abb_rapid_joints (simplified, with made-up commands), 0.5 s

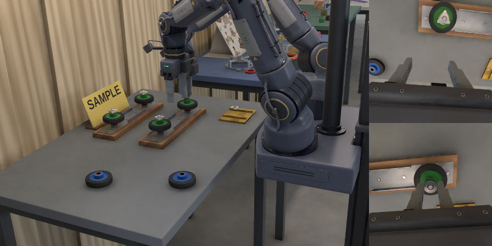R joints -36 46 -28 89 0 55 14, 503 -87 97, -1 0 -100, 0 -100 0, 26. L joints -10 20 9 105 -25 64 31, 420 148 177, 1 0 -100, 1 -100 0, 70. Torso joints 529. Base. Camera -241 1398 657, 42 -82 -38, -90 -44 -4
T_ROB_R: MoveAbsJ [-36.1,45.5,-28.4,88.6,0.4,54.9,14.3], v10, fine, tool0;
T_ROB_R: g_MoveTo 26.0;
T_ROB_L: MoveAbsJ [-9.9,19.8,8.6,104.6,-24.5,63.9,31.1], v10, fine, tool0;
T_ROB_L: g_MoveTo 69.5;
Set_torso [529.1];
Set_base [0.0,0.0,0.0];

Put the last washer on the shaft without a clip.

T_ROB_R: MoveAbsJ [-35.5,46.6,-28.1,89.2,0.7,53.2,14.2], v30, fine, tool0;
T_ROB_R: g_MoveTo 0.0;
